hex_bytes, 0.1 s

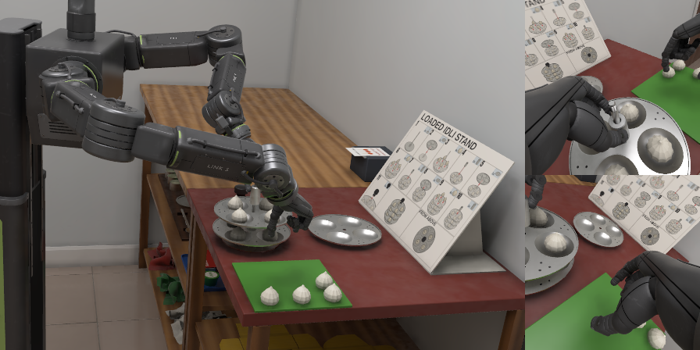R 103 599 1360, -14 97 20, 82 0 57, 33, tips 13 8 104, 12 70 105, 5 37 62, -8 34 55, -18 33 50. L 40 574 1524, 0 88 -47, -100 0 1, 10, tips 13 -23 104, 13 -54 105, 6 -37 53, -9 -35 47, -18 -35 43. Base. Camera 703, 3 33 94, 100 -9 0

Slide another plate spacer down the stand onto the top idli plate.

8008008008008008009848008008008008008008008008008008008008008008007F9801808800800800FFF800800800800800800800800800800800800800800800800800800
